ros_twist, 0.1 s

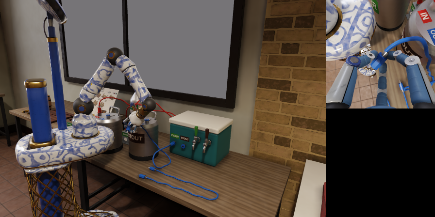R 300 -77 279, -26 68 -69, 90 -10 -43, 21, tips 0 -15 149, 15 13 147, -15 15 148. Base. Camera -65 -1329 752, 41 87 -26, 91 -42 1

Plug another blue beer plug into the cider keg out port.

twist: {linear: {x: -0.114, y: 0.130, z: 0.200}, angular: {x: 0.61, y: 0.18, z: 0.65}}
gripper: {position: 0.007}
thumb: {thumb_x: 0.000, thumb_y: 0.000, thumb_z: 0.000}
index: {index_x: 0.000, index_y: 0.000, index_z: 0.000}
middle: {middle_x: 0.000, middle_y: 0.000, middle_z: 0.000}
cmd_vel: {linear: {x: 0.000, y: 0.000}, angular: {z: 0.00}}
